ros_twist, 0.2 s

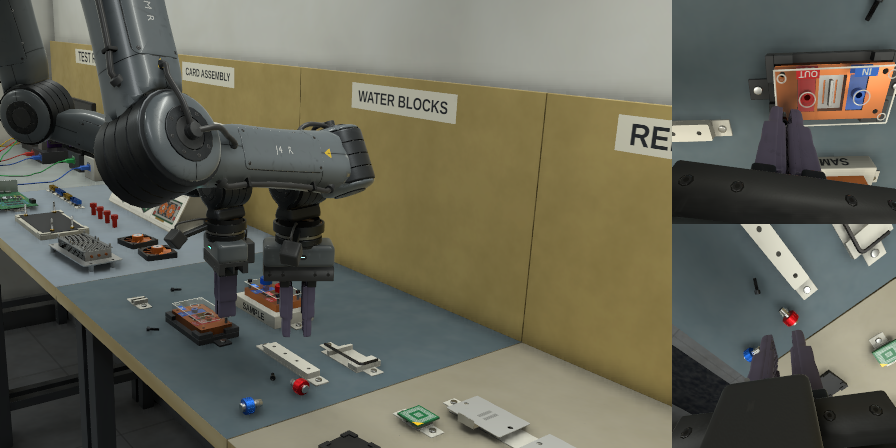R 292 -269 101, 0 0 -100, 86 -51 0, 18. L 308 -39 50, 0 0 -100, 22 97 0, 6. Base. Camera -278 -1084 505, 59 76 -25, 79 -61 3

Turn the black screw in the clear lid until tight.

right_twist: {linear: {x: 0.000, y: 0.000, z: 0.000}, angular: {x: 0.00, y: 0.00, z: 0.00}}
right_gripper: {position: 0.018}
left_twist: {linear: {x: 0.001, y: 0.001, z: 0.000}, angular: {x: 0.00, y: 0.00, z: -2.25}}
left_gripper: {position: 0.000}
cmd_vel: {linear: {x: 0.000, y: 0.000}, angular: {z: 0.00}}
